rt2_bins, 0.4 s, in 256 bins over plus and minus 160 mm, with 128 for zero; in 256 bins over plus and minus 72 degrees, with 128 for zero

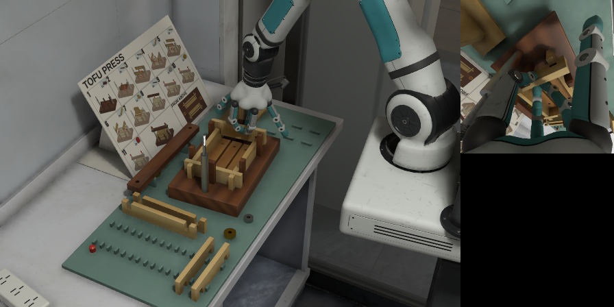R 504 -201 877, 14 -1 -99, 5 100 0, 8, tips 0 -12 146, 100 -32 140, 7 9 145, -7 9 145, -89 -29 145. Base. Camera 10 1234 1960, 28 -74 -61, -94 -35 0

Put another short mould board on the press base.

0 127 128 125 128 127 128 246 128 128 128 128 128 128 128 128 128 128 128 128 128 128 128 128 128 128
